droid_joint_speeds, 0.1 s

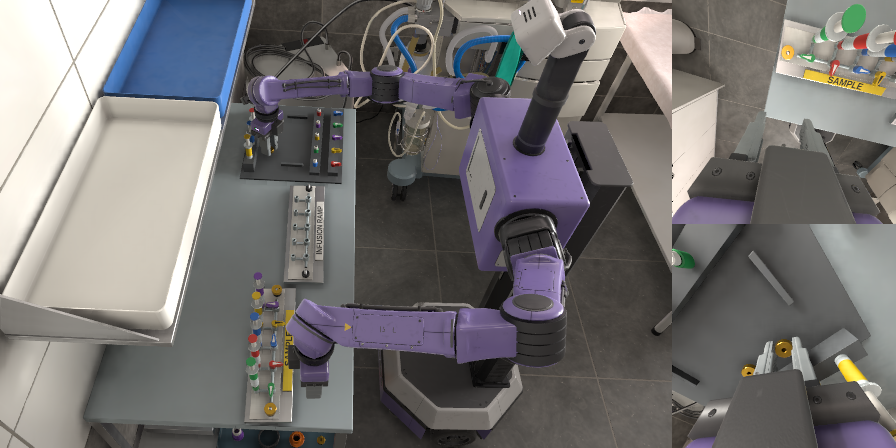R joints 74 34 112 49 -72 -111 -100, 654 -339 33, 0 0 -100, 53 85 0, 24. L joints 153 55 15 92 -33 -89 40, 501 440 163, 0 0 -100, 5 -100 0, 50. Torso joints 767. Camera 496 864 1159, -3 -63 -78, -100 0 4

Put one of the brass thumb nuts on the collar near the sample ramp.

[0.09, 0.03, 0.02, 0.59, 0.30, -0.43, 0.72, 0.99, -0.02, 0.00, 0.01, -0.02, 0.01, 0.00, -0.01, 0.47, -0.001]
